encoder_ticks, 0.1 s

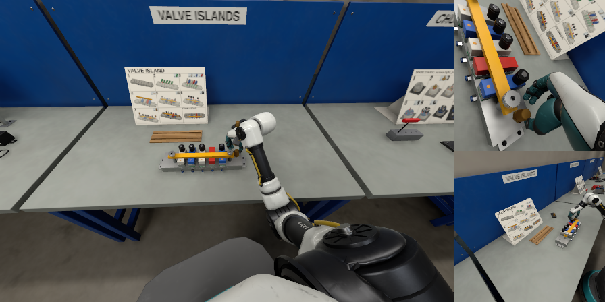R joints 23 16 115 27 -98 -8, 504 -259 60, 0 -1 -100, 94 34 -1, 27, tips 2 24 123, 23 66 125, 6 66 125, -10 40 66, -21 39 60. Torso joints 332. Base. Head -23 46. Camera 89 -38 571, 61 -27 -74, -39 -92 1
2306,2226,3358,2351,937,1953,27,2,24,123,23,66,125,6,66,125,-10,40,66,-21,39,60,332,0,0,2048,1786,2566

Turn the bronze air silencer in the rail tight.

2273,2223,3411,2350,921,1972,22,18,29,124,23,67,125,6,66,125,-10,40,66,-21,39,60,332,0,0,2048,1786,2566
